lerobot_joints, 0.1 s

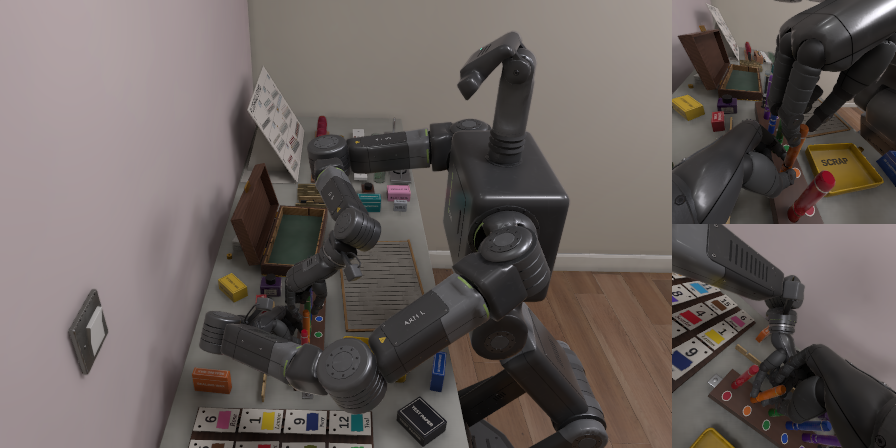R joints 83 4 -91 110 45 -97 98, 380 97 151, 0 0 -100, 99 11 0, 9, tips 8 29 125, 23 61 126, 6 45 76, -10 40 68, -21 40 61. L joints 64 28 -77 64 125 -91 -42, 383 96 71, -75 -1 -67, -1 100 0, 4, tips 16 -33 124, 16 -59 125, 6 -44 66, -10 -41 59, -21 -41 53. Torso joints 313. Base. Camera 310 999 980, 1 -83 -56, -100 -2 2
{"right_j1.pos": 83.1, "right_j2.pos": 4.0, "right_j3.pos": -91.4, "right_j4.pos": 110.2, "right_j5.pos": 44.9, "right_j6.pos": -96.7, "right_j7.pos": 97.5, "right_grip.pos": 9, "right_thumb_x.pos": 8.1, "right_thumb_y.pos": 29.1, "right_thumb_z.pos": 124.5, "right_index_x.pos": 22.9, "right_index_y.pos": 61.3, "right_index_z.pos": 125.8, "right_middle_x.pos": 6.2, "right_middle_y.pos": 44.6, "right_middle_z.pos": 76.0, "right_ring_x.pos": -9.9, "right_ring_y.pos": 40.3, "right_ring_z.pos": 67.9, "right_little_x.pos": -20.8, "right_little_y.pos": 40.2, "right_little_z.pos": 60.7, "left_j1.pos": 63.7, "left_j2.pos": 27.7, "left_j3.pos": -77.2, "left_j4.pos": 63.8, "left_j5.pos": 125.0, "left_j6.pos": -90.9, "left_j7.pos": -42.2, "left_grip.pos": 4, "left_thumb_x.pos": 15.6, "left_thumb_y.pos": -32.6, "left_thumb_z.pos": 124.1, "left_index_x.pos": 16.2, "left_index_y.pos": -59.1, "left_index_z.pos": 125.4, "left_middle_x.pos": 6.5, "left_middle_y.pos": -43.8, "left_middle_z.pos": 65.6, "left_ring_x.pos": -10.1, "left_ring_y.pos": -41.5, "left_ring_z.pos": 58.9, "left_little_x.pos": -21.3, "left_little_y.pos": -40.9, "left_little_z.pos": 53.0, "t1.pos": 313.3, "forward.pos": 0.0, "left.pos": 0.0, "turn_left.pos": 0.0}

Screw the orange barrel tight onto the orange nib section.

{"right_j1.pos": 83.1, "right_j2.pos": 4.0, "right_j3.pos": -91.4, "right_j4.pos": 110.2, "right_j5.pos": 44.9, "right_j6.pos": -96.8, "right_j7.pos": 97.5, "right_grip.pos": 0, "right_thumb_x.pos": 3.1, "right_thumb_y.pos": 36.1, "right_thumb_z.pos": 123.5, "right_index_x.pos": 27.9, "right_index_y.pos": 54.3, "right_index_z.pos": 124.8, "right_middle_x.pos": 6.2, "right_middle_y.pos": 44.5, "right_middle_z.pos": 76.1, "right_ring_x.pos": -10.0, "right_ring_y.pos": 40.3, "right_ring_z.pos": 67.8, "right_little_x.pos": -20.5, "right_little_y.pos": 40.3, "right_little_z.pos": 60.9, "left_j1.pos": 63.7, "left_j2.pos": 27.7, "left_j3.pos": -77.2, "left_j4.pos": 63.8, "left_j5.pos": 125.0, "left_j6.pos": -90.9, "left_j7.pos": -42.2, "left_grip.pos": 0, "left_thumb_x.pos": 16.2, "left_thumb_y.pos": -37.1, "left_thumb_z.pos": 122.9, "left_index_x.pos": 16.8, "left_index_y.pos": -54.3, "left_index_z.pos": 124.0, "left_middle_x.pos": 6.8, "left_middle_y.pos": -44.2, "left_middle_z.pos": 65.3, "left_ring_x.pos": -10.3, "left_ring_y.pos": -41.5, "left_ring_z.pos": 59.1, "left_little_x.pos": -20.8, "left_little_y.pos": -40.9, "left_little_z.pos": 53.0, "t1.pos": 313.3, "forward.pos": 0.0, "left.pos": 0.0, "turn_left.pos": 0.0}
